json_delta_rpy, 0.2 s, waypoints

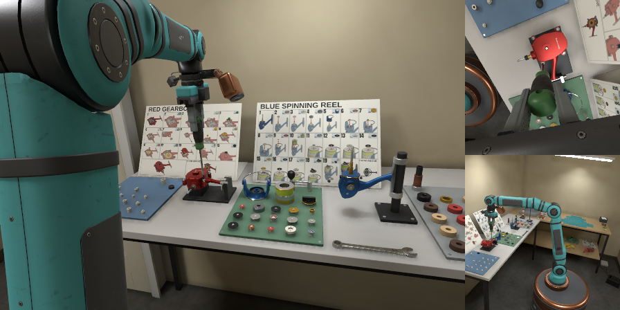R 735 153 240, -1 0 -100, 100 -9 -1, 31. Base. Camera -18 -216 430, 89 31 -33, 31 -95 -7

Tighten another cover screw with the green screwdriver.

{"arm": {"position": {"x": -0.4, "y": 0.4, "z": 0.6}, "rotation": {"roll": -0.1, "pitch": -0.6, "yaw": 36.0}, "grip": 0.00}}
